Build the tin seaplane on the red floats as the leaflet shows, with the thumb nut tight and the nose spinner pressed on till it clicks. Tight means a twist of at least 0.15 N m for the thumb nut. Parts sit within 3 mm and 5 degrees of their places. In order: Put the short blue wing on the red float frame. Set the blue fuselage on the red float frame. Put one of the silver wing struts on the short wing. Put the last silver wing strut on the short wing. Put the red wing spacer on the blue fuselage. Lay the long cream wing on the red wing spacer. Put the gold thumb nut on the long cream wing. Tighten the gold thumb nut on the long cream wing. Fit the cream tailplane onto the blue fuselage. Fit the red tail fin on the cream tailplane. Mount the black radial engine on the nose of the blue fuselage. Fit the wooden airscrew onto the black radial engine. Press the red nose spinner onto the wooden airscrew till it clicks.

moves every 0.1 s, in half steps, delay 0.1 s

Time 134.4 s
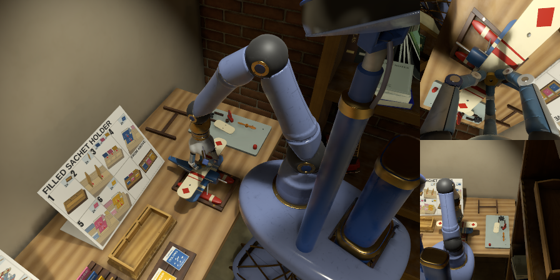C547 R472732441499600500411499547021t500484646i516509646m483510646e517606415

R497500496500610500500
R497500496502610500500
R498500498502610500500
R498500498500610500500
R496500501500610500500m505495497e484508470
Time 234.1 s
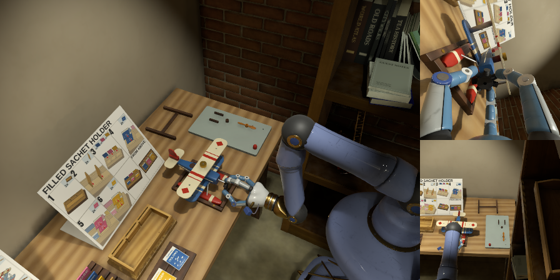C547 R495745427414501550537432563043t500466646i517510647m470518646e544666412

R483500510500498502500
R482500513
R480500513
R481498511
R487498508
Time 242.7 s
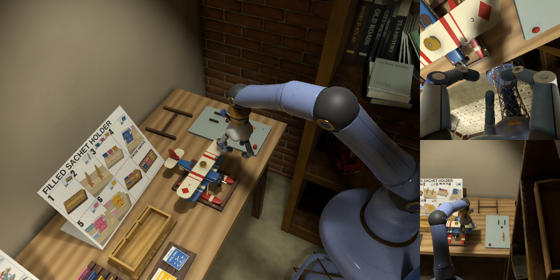C547 R502722448499600500600501505041t500471633i525514632m475514633e549624393

B532501501
B528501500
B522501500
B513501500
hold
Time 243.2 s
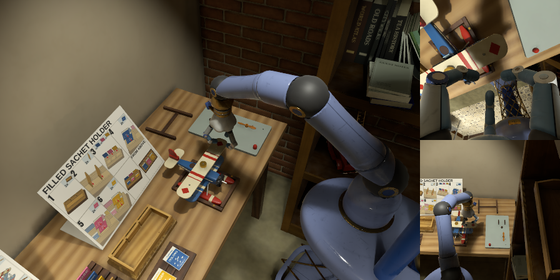C547 R490722457499600500600501505041t500471633i525514632m475514633e539624401

hold
hold
hold
hold
hold
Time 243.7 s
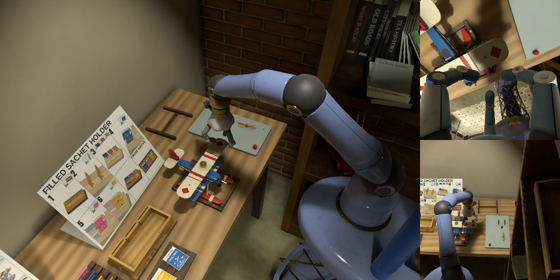C547 R490722458499600500600501505041t500471633i525514632m475514633e538624402

R508508517
R517516536
R528528559
R539536579
R547544592
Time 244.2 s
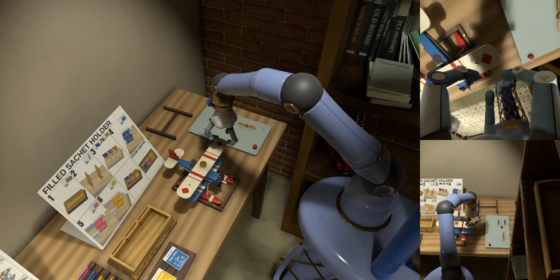C547 R493725465499600500600501505041t500471633i525514632m475514633e538627407

R548546596
R550548598500500500500
R550548600
R550548600
R548546598
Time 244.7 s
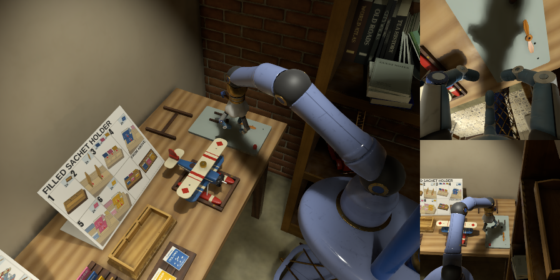C547 R507739492500600500600500505041t500471633i525514632m475514633e538639427

R545544593
R540542581502502500500
R525538551
R509534521
R501518504
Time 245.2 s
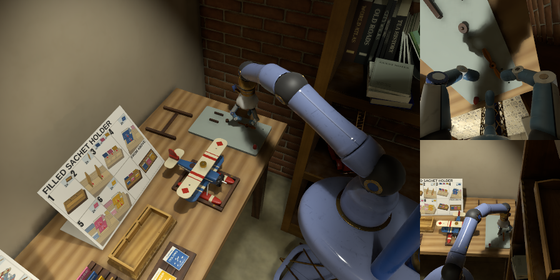C547 R518751515501600499600499505041t500471633i525514632m475514633e542655445

hold
R500500500
hold
hold
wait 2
R497510496498502502500
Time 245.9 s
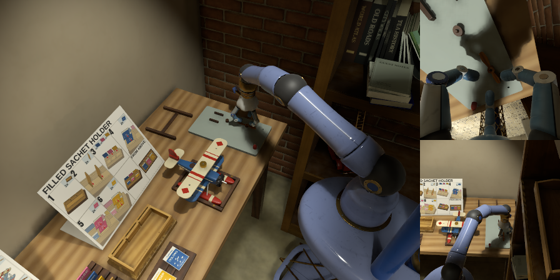C547 R518753515500600500600500505041t500471633i525514632m475514633e542656446

R495522495498504502500
R497532496500504500500
R498534498
R500532498
R500524500
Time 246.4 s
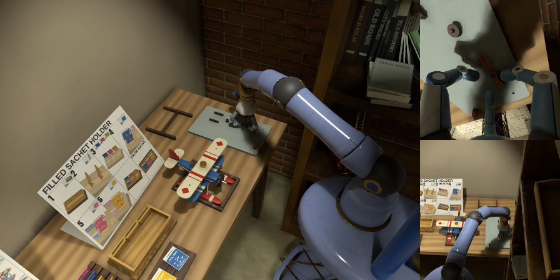C547 R517760514500600500600500502041t500471633i525514632m475514633e542660447

R500514500
hold
hold
Rt500503500i498499500m502499500
Rt500505500i496498500m504498500
Rm504498500
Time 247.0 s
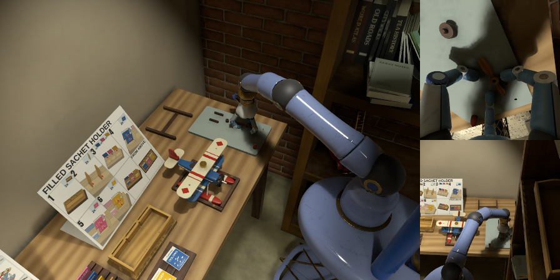C547 R517763514499600500600501502040t500472633i525514632m475514632e541662447

Rt500504500i496498500m504498500
Ri496498500m504498500
Rt500503500i496498500m504498500
Rt500503500i496498500m504498500
Rt500503500i496498500m504497500
